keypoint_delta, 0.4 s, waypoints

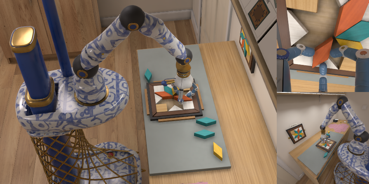R 115 1388 1320, 0 100 -2, 30 2 95, 36, tips 0 -28 133, 21 13 132, -21 13 133. Base. Camera 2230, -5 71 70, 100 7 0

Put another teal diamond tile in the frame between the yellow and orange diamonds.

R504484495496500490502501511t500496500i506502500m494503500 B500500500
